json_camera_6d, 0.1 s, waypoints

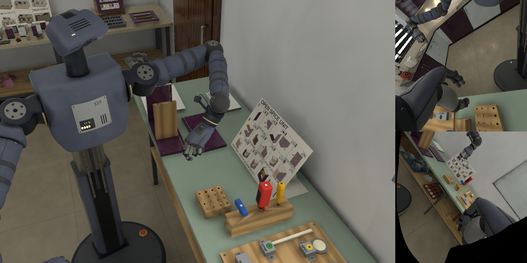R -343 400 936, 18 74 65, 71 -56 43, 0, tips 21 44 80, 18 47 124, 6 44 74, -10 40 66, -22 39 60. L -12 84 1363, -2 78 62, 75 -40 52, 35, tips 14 -22 125, 24 -71 126, 6 -71 125, -10 -41 66, -22 -39 59. Base. Camera 2086, 1 -78 -63
{"right": {"position": [-0.343, 0.400, 0.936], "rotation": [-0.680, -0.379, 0.627, 0.709, -0.556, 0.434], "gripper": 0.000, "thumb": [0.021, 0.044, 0.080], "index": [0.018, 0.047, 0.124], "middle": [0.006, 0.044, 0.074], "ring": [-0.010, 0.040, 0.066], "little": [-0.022, 0.039, 0.060]}, "left": {"position": [-0.012, 0.084, 1.363], "rotation": [-0.658, -0.480, 0.581, 0.753, -0.397, 0.525], "gripper": 0.035, "thumb": [0.014, -0.022, 0.125], "index": [0.024, -0.071, 0.126], "middle": [0.006, -0.071, 0.125], "ring": [-0.010, -0.041, 0.066], "little": [-0.022, -0.039, 0.059]}, "base": [0.000, 0.000, 0.000]}

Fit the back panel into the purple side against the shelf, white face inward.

{"right": {"position": [-0.346, 0.396, 0.935], "rotation": [-0.680, -0.371, 0.633, 0.708, -0.556, 0.435], "gripper": 0.001, "thumb": [0.022, 0.044, 0.080], "index": [0.017, 0.047, 0.124], "middle": [0.006, 0.044, 0.074], "ring": [-0.010, 0.040, 0.067], "little": [-0.022, 0.039, 0.060]}, "left": {"position": [-0.015, 0.082, 1.364], "rotation": [-0.657, -0.477, 0.583, 0.753, -0.396, 0.525], "gripper": 0.035, "thumb": [0.015, -0.021, 0.125], "index": [0.024, -0.071, 0.125], "middle": [0.006, -0.072, 0.125], "ring": [-0.011, -0.041, 0.066], "little": [-0.021, -0.039, 0.059]}, "base": [-0.044, 0.000, 0.000]}
